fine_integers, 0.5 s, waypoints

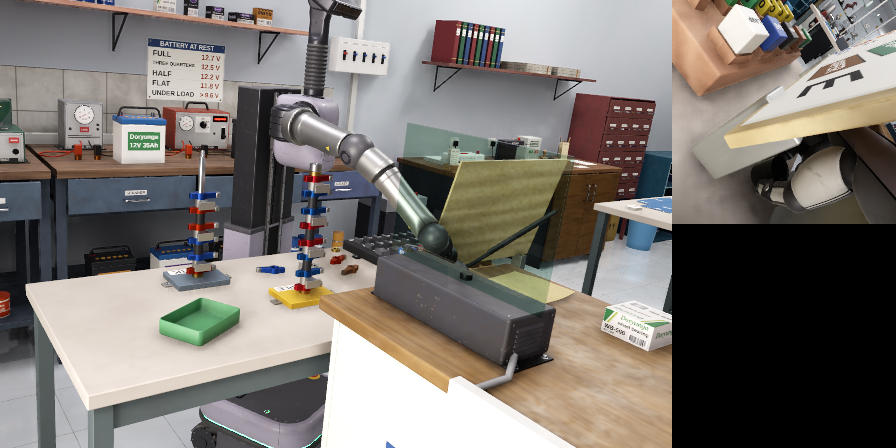R 612 -154 33, 8 8 -99, 35 93 10, 10, tips 13 23 105, 13 55 105, 5 37 56, -8 34 50. Base. Camera 1017 -1630 586, -44 86 -26, 87 48 10
61172,-15399,3277,5464,30290,1472,980,1263,2348,10482,1302,5496,10502,535,3680,5634,-831,3440,5034,0,0,0

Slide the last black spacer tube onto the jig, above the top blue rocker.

57205,-28117,16144,13143,26099,332,0,1451,3151,10289,1377,4855,10339,527,3673,5674,-831,3549,4922,-6,12,2
